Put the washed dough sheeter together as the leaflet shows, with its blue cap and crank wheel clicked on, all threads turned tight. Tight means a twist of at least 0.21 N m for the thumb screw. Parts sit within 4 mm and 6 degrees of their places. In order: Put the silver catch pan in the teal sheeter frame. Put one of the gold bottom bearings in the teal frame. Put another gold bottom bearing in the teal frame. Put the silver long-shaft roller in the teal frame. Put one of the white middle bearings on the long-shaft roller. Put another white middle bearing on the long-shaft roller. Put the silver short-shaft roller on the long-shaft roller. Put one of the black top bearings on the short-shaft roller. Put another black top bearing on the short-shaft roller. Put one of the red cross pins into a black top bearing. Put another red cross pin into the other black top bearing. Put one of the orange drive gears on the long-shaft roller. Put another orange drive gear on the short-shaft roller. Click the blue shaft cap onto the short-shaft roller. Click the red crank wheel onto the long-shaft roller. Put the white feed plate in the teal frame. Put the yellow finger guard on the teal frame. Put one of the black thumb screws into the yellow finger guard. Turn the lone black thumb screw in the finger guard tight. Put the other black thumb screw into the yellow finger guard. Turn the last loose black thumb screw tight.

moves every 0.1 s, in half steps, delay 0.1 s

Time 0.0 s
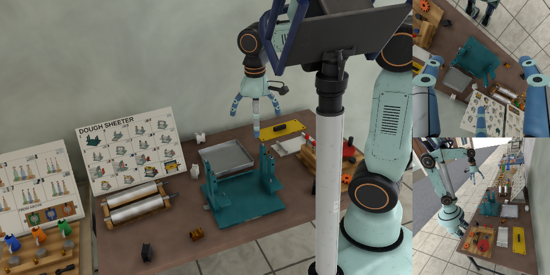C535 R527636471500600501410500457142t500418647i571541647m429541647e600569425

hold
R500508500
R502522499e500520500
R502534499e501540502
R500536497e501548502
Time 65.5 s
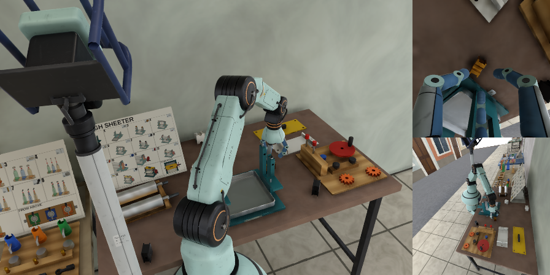C535 R552723531498600500558501418052t500466647i529517646m471516647e512613469

hold
hold
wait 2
R498526501
R497550502500498500500
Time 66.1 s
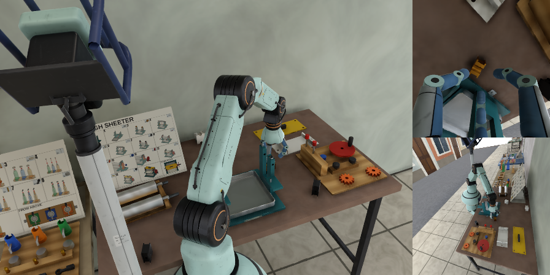C535 R551723531500600500555500417052t500466647i529517646m471516647e512613469

R497560502
R498554501
R499542498
R499528498
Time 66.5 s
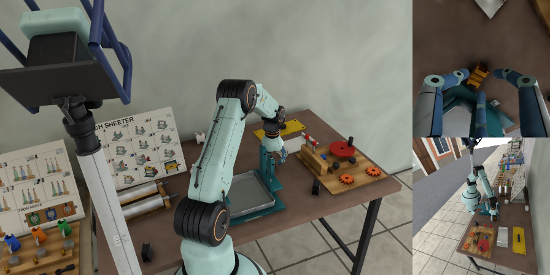C535 R551734531500600500556500417052t500466647i529517646m471516647e514619473

R500514500
hold
hold
Rt500506500i495498500m505497500
Rt500513500i490495500m510494500
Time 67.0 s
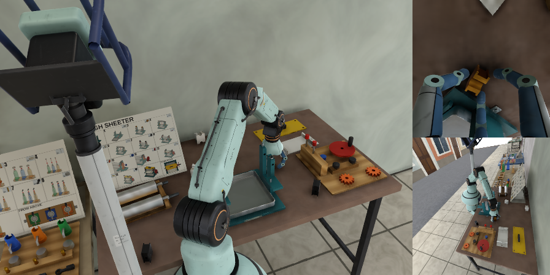C535 R551738531500600500556500417052t500466647i529517646m471516647e514620474

Rt500513500i490494500m511494500
Rt500501500m504498500
Rt500503497i498498498m503498497
Rt500508495i493495495m508494495
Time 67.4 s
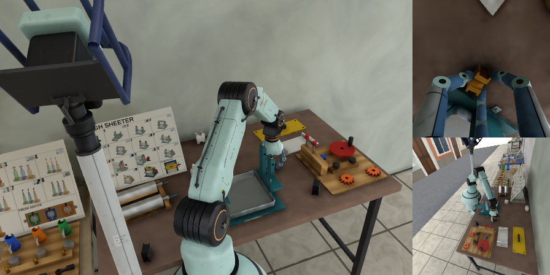C535 R551738531500600500556500417034t500475648i521513647m479513647e514620474

Rt500514494i489492493m512491493
Ri491492495m510492495
Rt500515495i493492497m508491496
Rt500515494i496492498m505491497
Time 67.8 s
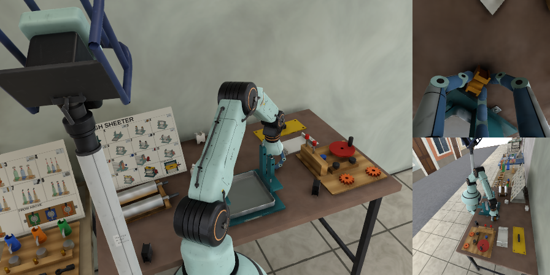C535 R551738531500600500556500417026t500475646i515512643m485511644e514621474

Rm504490497
Rt500514494i496491497m504489496
hold
R500496500
